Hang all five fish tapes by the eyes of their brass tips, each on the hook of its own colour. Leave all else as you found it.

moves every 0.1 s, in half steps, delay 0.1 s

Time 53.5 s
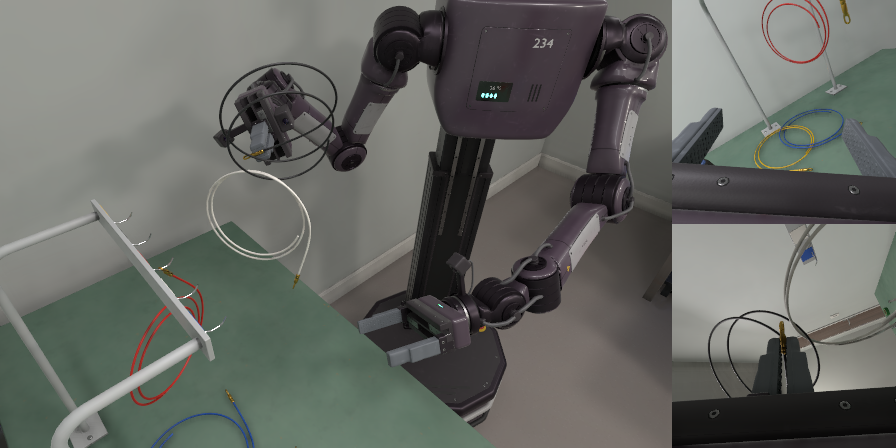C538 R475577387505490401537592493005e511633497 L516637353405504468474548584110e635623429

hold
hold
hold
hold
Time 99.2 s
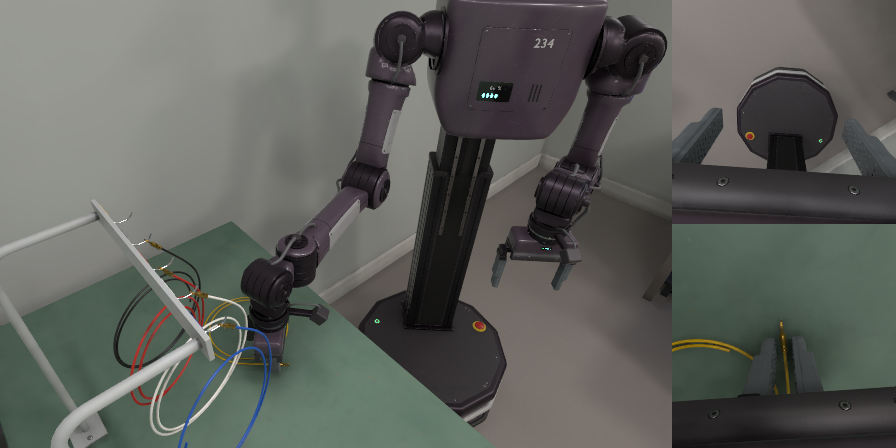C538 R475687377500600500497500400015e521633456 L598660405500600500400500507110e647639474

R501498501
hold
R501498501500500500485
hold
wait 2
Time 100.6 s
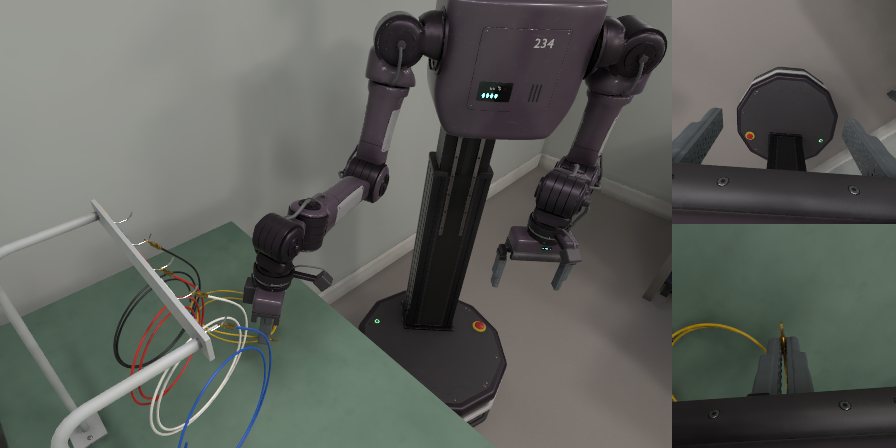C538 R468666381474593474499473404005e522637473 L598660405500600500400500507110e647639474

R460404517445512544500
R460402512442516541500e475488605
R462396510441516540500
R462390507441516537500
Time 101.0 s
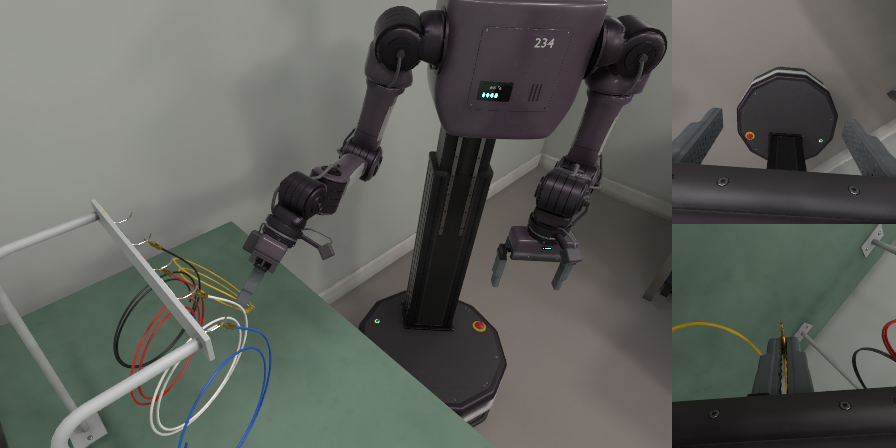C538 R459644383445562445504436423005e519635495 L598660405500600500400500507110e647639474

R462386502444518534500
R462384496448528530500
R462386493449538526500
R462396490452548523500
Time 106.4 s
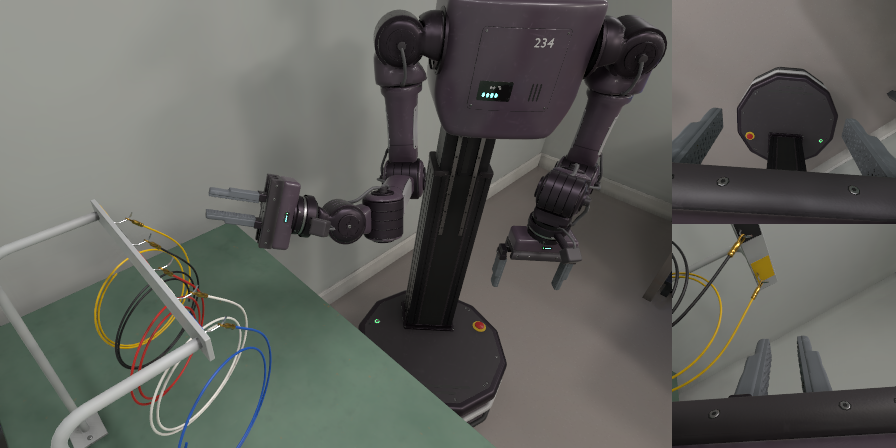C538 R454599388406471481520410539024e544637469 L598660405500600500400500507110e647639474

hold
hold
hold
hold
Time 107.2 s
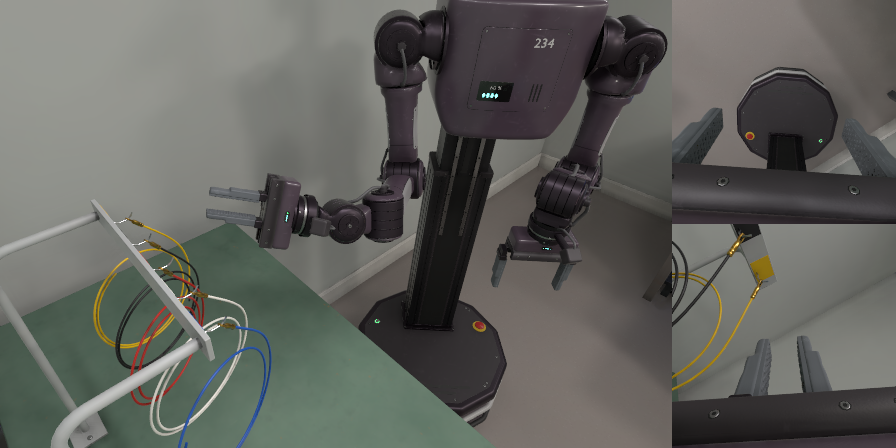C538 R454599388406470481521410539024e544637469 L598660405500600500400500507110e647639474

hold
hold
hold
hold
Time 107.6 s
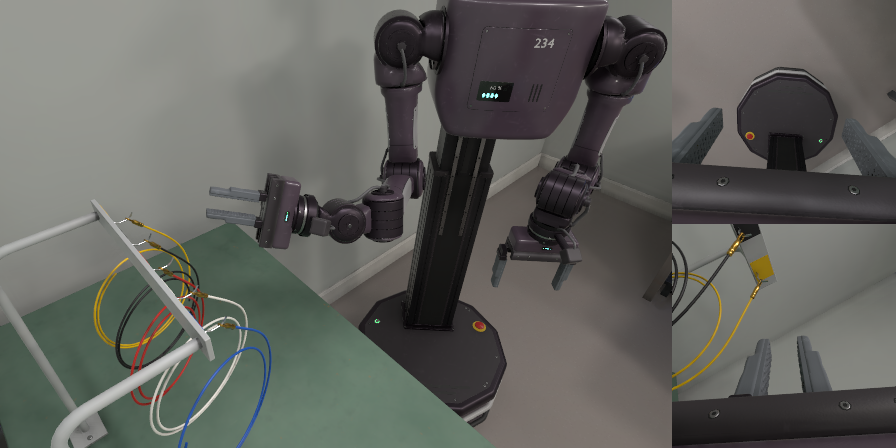C538 R454599388406470481521410539024e544637469 L598660405500600500400500507110e647639474

done
